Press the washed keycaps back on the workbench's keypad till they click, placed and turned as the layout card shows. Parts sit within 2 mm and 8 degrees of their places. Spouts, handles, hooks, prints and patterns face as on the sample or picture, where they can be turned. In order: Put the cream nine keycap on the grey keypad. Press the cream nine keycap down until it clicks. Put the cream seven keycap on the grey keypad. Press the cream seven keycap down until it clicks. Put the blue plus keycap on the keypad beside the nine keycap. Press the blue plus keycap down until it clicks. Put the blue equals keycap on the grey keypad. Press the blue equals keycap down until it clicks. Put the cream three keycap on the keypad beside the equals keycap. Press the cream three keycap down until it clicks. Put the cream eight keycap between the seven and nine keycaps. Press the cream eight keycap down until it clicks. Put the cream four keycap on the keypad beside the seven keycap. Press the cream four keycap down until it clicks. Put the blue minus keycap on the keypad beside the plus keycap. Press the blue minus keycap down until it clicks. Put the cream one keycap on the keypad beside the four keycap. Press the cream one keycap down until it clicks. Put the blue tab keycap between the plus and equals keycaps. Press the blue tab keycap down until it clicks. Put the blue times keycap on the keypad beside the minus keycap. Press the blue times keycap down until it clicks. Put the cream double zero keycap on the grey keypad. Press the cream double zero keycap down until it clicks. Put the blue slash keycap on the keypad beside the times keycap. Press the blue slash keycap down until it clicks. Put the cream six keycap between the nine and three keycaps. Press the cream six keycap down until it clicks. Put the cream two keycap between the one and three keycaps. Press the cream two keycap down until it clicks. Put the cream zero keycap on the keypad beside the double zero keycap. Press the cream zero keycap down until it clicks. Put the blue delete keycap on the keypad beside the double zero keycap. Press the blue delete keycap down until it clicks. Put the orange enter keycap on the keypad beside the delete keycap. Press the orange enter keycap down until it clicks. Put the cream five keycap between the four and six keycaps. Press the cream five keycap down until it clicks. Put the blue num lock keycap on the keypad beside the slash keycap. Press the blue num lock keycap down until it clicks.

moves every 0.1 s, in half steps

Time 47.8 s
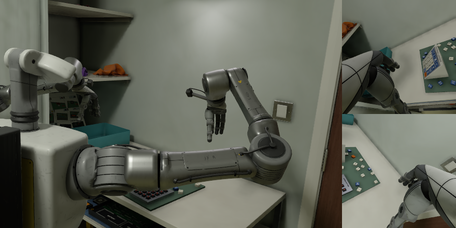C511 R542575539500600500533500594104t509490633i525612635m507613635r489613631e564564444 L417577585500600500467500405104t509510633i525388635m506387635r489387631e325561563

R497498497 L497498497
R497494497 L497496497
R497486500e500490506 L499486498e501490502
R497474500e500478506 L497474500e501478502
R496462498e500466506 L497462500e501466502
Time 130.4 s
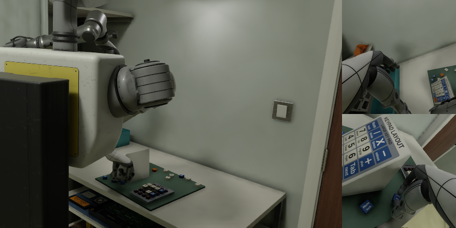C511 R457643575500600500600500497004t517536623i518565624m507547573r489544566e490540549 L436530605500600500467500406104t509510633i525388635m506387635r489387631e345513583

R539474466500574500500
R548476464498582501500t500505498m500501497r500501497
R554478464498586501500
R559482467500588500500
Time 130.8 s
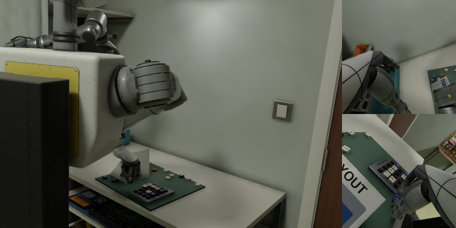C511 R466639569500600500582500442005t517536622i518566624m507548570r489545563e502542548 L436530605500600500467500406104t509510633i525388635m506387635r489387631e345513583

R562486470500590500500t500505498i501495498r500501499
R564488473498590501500
R565492478498590501500
R567492482498588501500
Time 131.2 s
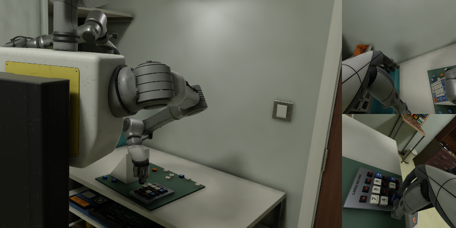C511 R477637564500600500539500408005t517536622i519566624m507548570r489546562e521545542 L436530605500600500467500406104t509510633i525388635m506387635r489387631e345513583

R568496487498588501500
R569498491500588500500
R568500496500588500500
R564502500500584500500
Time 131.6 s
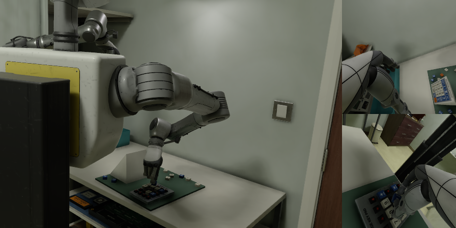C511 R491636563501600500478500403005t517536622i519566624m507548570r489546562e540548531 L436530605500600500467500406104t509510633i525388635m506387635r489387631e345513583

R561504503501580502500
R551508507501568502500
R541508507501556502500
R526512506500538500500
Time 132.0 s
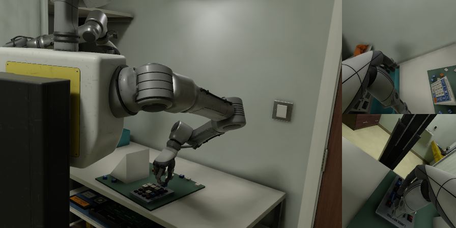C511 R503638564500600500431500428005t517536622i519566624m507548570r489546562e553551520 L436530605500600500467500406104t509510633i525388635m506387635r489387631e345513583

R515512503500524500500
R506508500500512500500
R502502499
hold
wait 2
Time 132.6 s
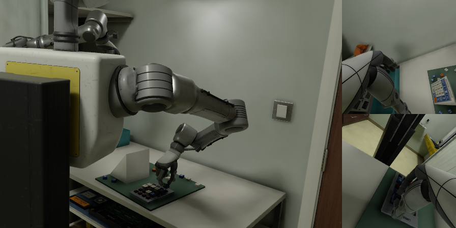C511 R504640565500600499425500433005t517536622i519566624m507548570r489546562e555552518 L436530605500600500467500406104t509510633i525388635m506387635r489387631e345513583

hold
R497498497
hold
hold
R499498498
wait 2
R500504497
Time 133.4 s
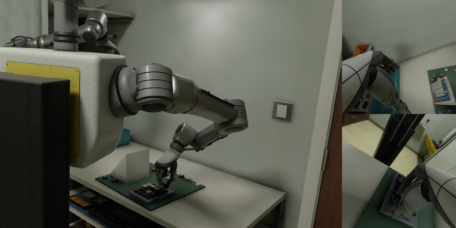C511 R504640565500600499426500433005t517536622i519566624m507548570r489546562e555552518 L436530605500600500467500406104t509510633i525388635m506387635r489387631e345513583

R502510499t500505498
R502514499t500505498
R502512499t500505498
R500508497t500505498
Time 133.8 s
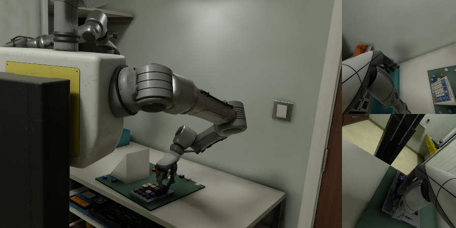C511 R504642565500600499426500433005t517536622i519566624m507548570r489546562e554554518 L436530605500600500467500406104t509510633i525388635m506387635r489387631e345513583

R499504498t500504499i501496499
Rt500501500i500499500
Rt500499500i500501500
R500498497
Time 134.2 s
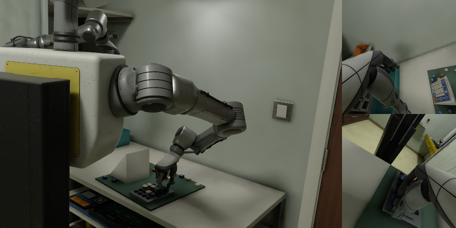C511 R504643565500600499426500433004t517537622i519566624m507548570r489546562e553555518 L436530605500600500467500406104t509510633i525388635m506387635r489387631e345513583

Rt500498500i500502500
Rt499497500i499503500m500499504r500499503
Rm500500506r500499506
Rm500500507r500498507
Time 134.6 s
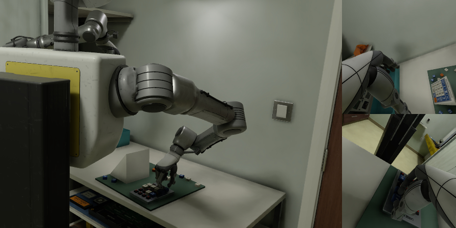C511 R504643565500600499426500433008t517533622i518569624m507547574r489545565e553555518 L436530605500600500467500406104t509510633i525388635m506387635r489387631e345513583

Rm500500506r500499506
hold
Rr500500501
R499492498
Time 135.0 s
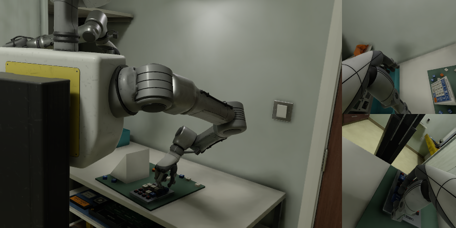C511 R504643565500600499426500433009t517533622i518569624m507547579r489544570e553555518 L436530605500600500467500406104t509510633i525388635m506387635r489387631e345513583

R499490498t500501500i500498500m500500501r500500501
R497490500t501504500i501494500
R497494500
R497498500t501505500i501494499
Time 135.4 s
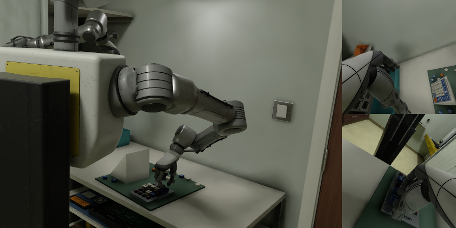C511 R503642565500600500426500433004t517536622i519565624m507547580r489544571e554554518 L436530605500600500467500406104t509510633i525388635m506387635r489387631e345513583

Rt501504500i501494499
R499502498t501504500
R499502498t501504500i500496500
R499508498t501504500i500496500
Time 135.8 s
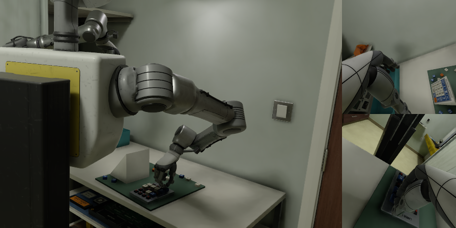C511 R503642565500600499426500433000t518540622i520559623m507547580r489544571e553554519 L436530605500600500467500406104t509510633i525388635m506387635r489387631e345513583

R500514497t501504500i500496500
R500518497t500504500
R500522497t500501499
R502526496t500504499i500498499m500500497r500500497
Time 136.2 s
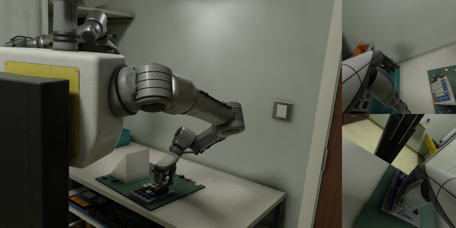C511 R503644565500600500425500433000t518543621i520555622m507547580r489544571e552555519 L436530604500600500467500406104t509510633i525388635m506387635r489387631e345513583

R502530496t500504499
Rt500505500m500500496r500500497
Rt500504501m500500497r500500497
Rt500504501m500500497r500500497
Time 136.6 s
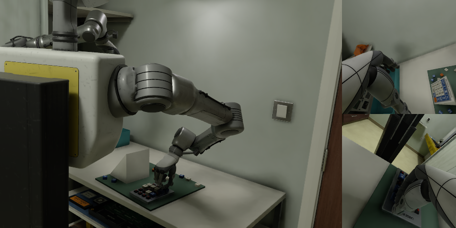C511 R503644566500600499425500433000t519543620i520555620m507547576r489544568e552556519 L436530604500600500467500406104t509510633i525388635m506387635r489387631e345514583

Rt500504501m500500497r500500497
R502520496i500499502
R502504496t499500502i499503503m499500500r500501500
R503486497501502502500t498492502i498511503m500499503r500500504
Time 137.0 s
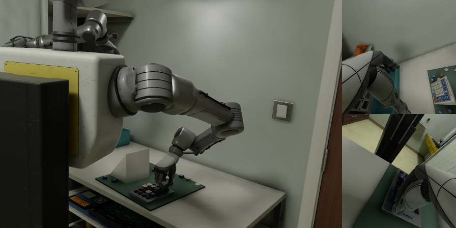C511 R503644565501600499426500433000t519543620i520555621m507547573r489544565e552556519 L436530605500600500467500406104t509510633i525388635m506387635r489387631e345514583

R503476503501506502500t498487502i498516503m500500506r500500506
R501474510501512502500i498515502
R500478524500524500500i499508501r500500503
R501482541500540500500m500500502
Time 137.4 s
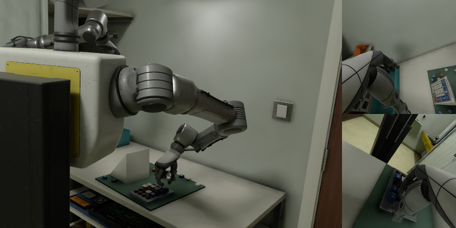C511 R503640568500600500420500440012t516531622i518572624m507547579r489544571e554554518 L436530605500600500467500406104t509510633i525388635m506387635r489387631e345513583

R502490564500554500500t500499500
R504498575500566500500
R505504585502574499500
R505508588503578500500
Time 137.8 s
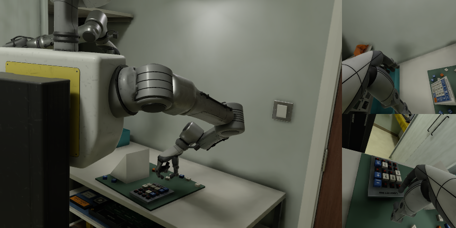C511 R504639581500600499404500473013t516530622i518572624m507547580r489544571e552556519 L436530605500600500467500405104t509510633i525388635m506387635r489387631e345513583

R504514587503576500500
R504518578503572500500
R502522567503562500500
R502522551503552500500
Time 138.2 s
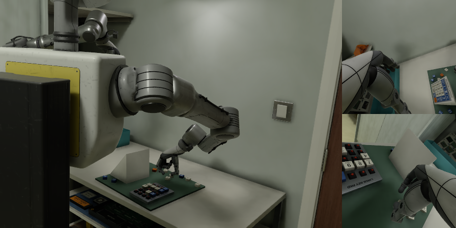C511 R505643598500600499403500524013t516530622i518572624m507547580r489544571e549560520 L436530605500600500467500406104t509510633i525388635m506387635r489387631e345513583

R501522531503536500500
R502520517503522497500
R500512506503510497500
R498502501502504499500
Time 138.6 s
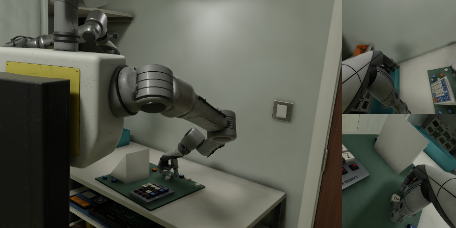C511 R506647605500600500411500546013t516530622i518572624m507547580r489544571e547562520 L436530605500600500467500406104t509510633i525388635m506387635r489387631e345513583

hold
hold
R499502496t500502500i500498500
R500506494i500497499
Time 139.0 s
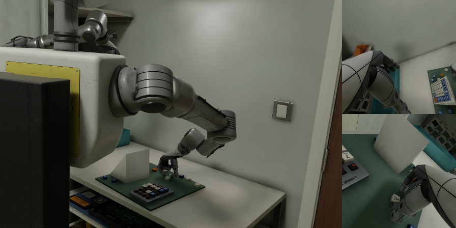C511 R506647605500600500411500547013t516530622i518572624m507547580r489544571e547562520 L436530605500600500467500406104t509510633i525388635m506387635r489387631e345513583

R500506494t501505499i501494498m500500497r500500497
Rt500502500i500497500m499500500r500499500
Rt501505500i501496500r500500501
Ri500497501
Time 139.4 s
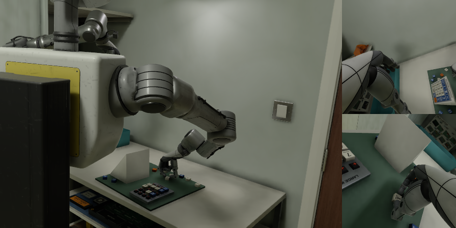C511 R506649605500600500411500546007t517534622i518568623m506546579r489543571e547563520 L436530605500600500467500406104t509510633i525388635m506387635r489387631e345513583

Rt501504500i501495500
Rt500501500i500499500
Rt500503499i500497498m500501499r500500498
R500498497t500505498i500496497m501500496r500500497
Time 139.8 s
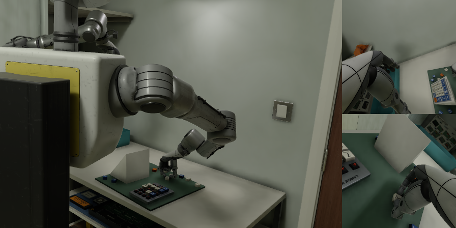C511 R506648605500600500411500546004t517536622i519566624m506547580r489544571e547563520 L436530605500600500467500406104t509510633i525388635m506387635r489387631e345513583

R496490493i500495498r500500497
R491480484m500500497r500500497
R481470469t500505499m500500497r500500497
R471466454t500505499i501495498m500500497r500500497
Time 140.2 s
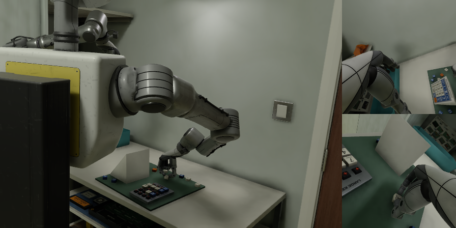C511 R505646603500600500412500547004t517536622i518566624m507547576r489544568e550560518 L436530605500600500467500406104t509510633i525388635m506387635r489387631e345513583

R457466434m500500497r500500497
R448466421500504500500t500505498m500500497r500501497
R441470411500516500500
R440476409498526501500t500505498m500501498r500501498
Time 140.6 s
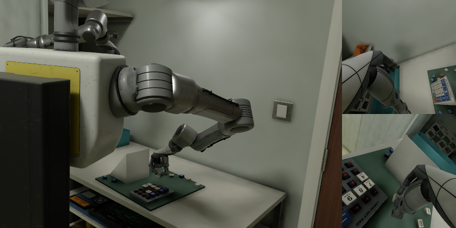C511 R494639587501600501414501551004t517536622i519566624m507547571r489545564e559549514 L436530605500600500467500406104t509510633i525388635m506387635r489387631e345513583

R449484425500524503500
R461490446498518501500
R468496457498516501500
R466498458498516501500
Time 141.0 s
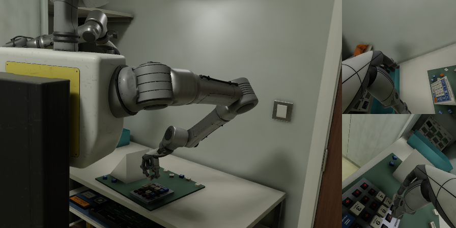C511 R486637575500600501422500563004t517536622i519566624m507548570r489545562e558532520 L436530605500600500467500405104t509510633i525388635m506387635r489387631e345513583

R462498453498514501500e376364607
R468498454497514500500e363390595
R478506456497518497500e413452552
R484514463499514498500e466504519
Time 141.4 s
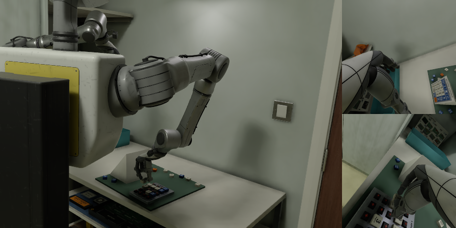C511 R479638567499600500430500571004t517536622i519566624m507548570r489545562e535511538 L435531605500600500467500406104t509510633i525388635m506387635r489387631e345514583

R492514475502510499500e500520503
R500512484e503520500
R500504494e504510499
Re504504499
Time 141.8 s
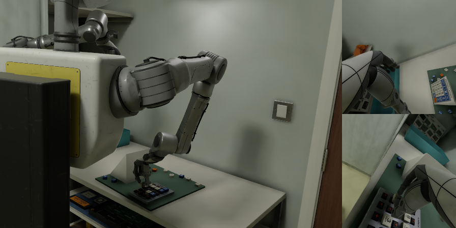C511 R478640564500600500433500574004t517536622i519566624m507548570r489545562e534513538 L437530605500600500467500406104t509510633i525388635m506387635r489387631e345514583

hold
R497498497
R496504495500502500500
R495510497e500518500
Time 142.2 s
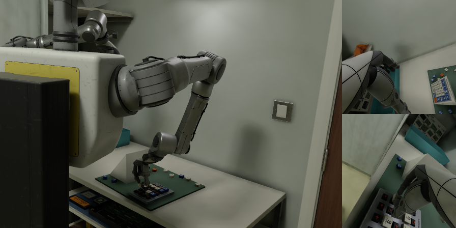C511 R478640564500600500433500574004t517536622i519566624m507548570r489545562e534513539 L436530605500600500467500405104t509510633i525388635m506387635r489387631e345513583

R495514497500502500500e506524498
R497512497e513528494
R499506498e518518493
R500506497t500504499i501496499r500501499e519520491
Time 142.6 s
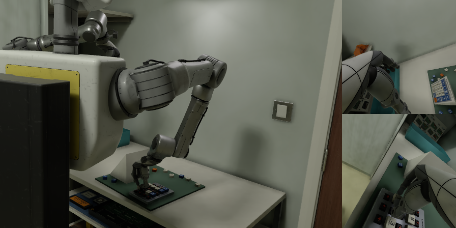C511 R477643564500600500434500575004t517536622i519566624m507548570r489545562e535517538 L436530605500600500467500406104t509510633i525388635m506387635r489387631e345514583

Rt500501500i500499500r500501500e516520491
Rt500499500i500501500r500499500
Ri499504501r500499501
Rt500498500
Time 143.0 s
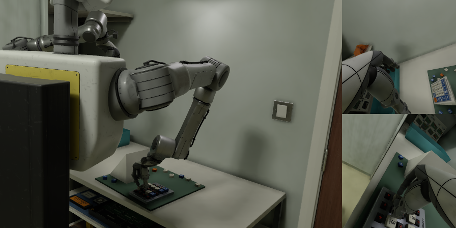C511 R477643564500600500434500575005t517536622i519565623m507548570r489545562e537518537 L436530605500600500467500406104t509510633i525388635m506387635r489387631e345514583

R500500497t500497500i500503500m500500501
Rt500497500i500503500m500499505r500499504
Rm500500506r500499506
Rm500500506r500499506
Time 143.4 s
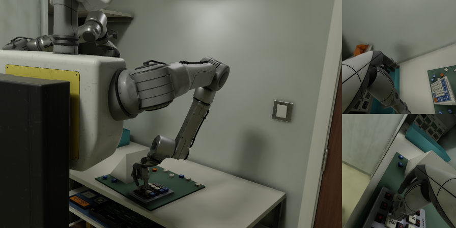C511 R477643564500600500434500575009t517533622i518569624m507547574r489544566e537519537 L436530605500600500467500406104t509510633i525388635m506387635r489387631e345514583

Rm500500505r500500504e509510495
R499496498r500500503e516510491
R500492497m500500502e518506490
R502488499t501502500i500498500m500500501e518500490
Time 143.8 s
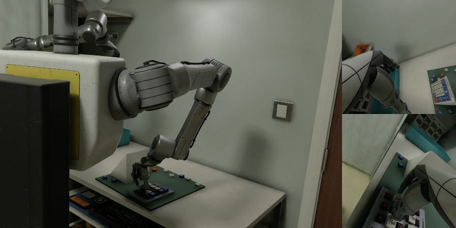C511 R477643564500600500434500575010t517532622i518569624m507547579r489544571e539519536 L436530605500600500467500406104t509510633i525388635m506387635r489387631e345514583

R503490500t501505500i500495500e519504489
R504494502e519508489
R503498500t501505500i501495500e519512489
Rt501505500i501495500e512512492
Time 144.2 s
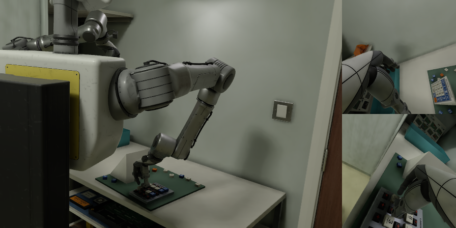C511 R477642564500600500434500575003t517537622i518565624m507547580r489544571e542520534 L436530605500600500467500406104t509510633i525388635m506387635r489387631e345514583

R500502497t501505500i501495500
R500504497t501505500i500495500e512518492
R499510498t501505500i500495500e516524491
R500514497t500501500i500497500e515528493
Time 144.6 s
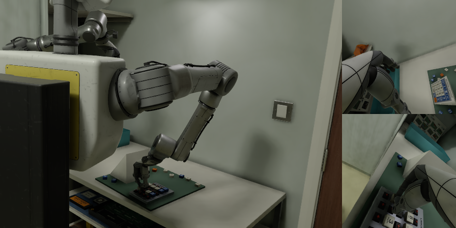C511 R477642564500600500434500575000t518543622i519559624m507547580r489544571e544522533 L436530605500600500467500406104t509510633i525388635m506387635r489387631e345514583

R500518497t500503499i500497499m500500499r500500499
R502522496t500503499i500498499m500500497r500500497
R503526497t501506499i501496499m500500496
R505528496r500500497
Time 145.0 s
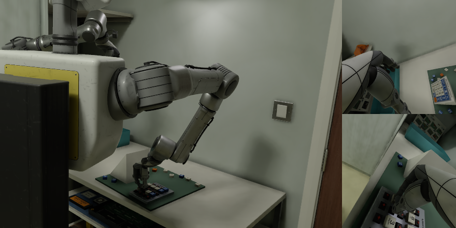C511 R477644565500600500434499575000t519544621i520556621m507547577r489544569e545525532 L436530604500600500467500406104t509510633i525388635m506387635r489387631e345514583

R505526496m500500497r500500497
Rm500500497r500500497
hold
Rm500500497r500501497
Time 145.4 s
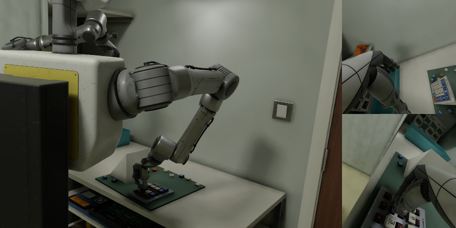C511 R477644565500600500434499575000t519545620i520556621m507547574r489544566e545525532 L436530604500600500467500406104t509510633i525388635m506387635r489387631e345514583

R503522495t500504500
R503506495t499500501i499502501m499500500r500500501
R505488496t498491502i498510502m500500505r500499505
R510478502t498486501i498515502m500500505r500499506
